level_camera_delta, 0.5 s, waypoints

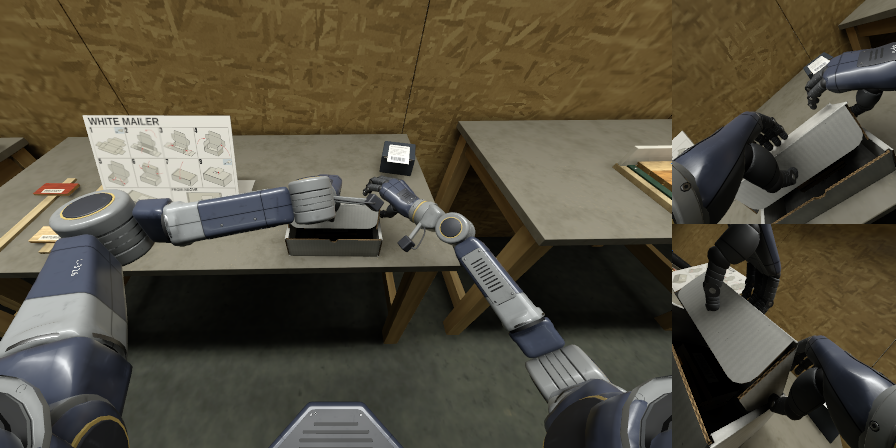R 103 480 515, -41 73 55, -48 -69 54, 47, tips 16 15 123, 21 77 125, 4 77 125, -13 78 122, -28 80 109. L -7 442 452, 2 97 24, -9 25 -96, 46, tips 14 -19 124, 21 -82 126, 4 -78 125, -13 -77 121, -27 -80 109. Base. Head 0 48. Camera 590, 0 74 67, 100 0 0

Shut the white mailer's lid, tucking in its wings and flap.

R499502501499500499505t500495501i500499500m500500500r500500500l500500500 L499507506517500498480t501493500i500503500m500503500r500502500l500502500 B500500500
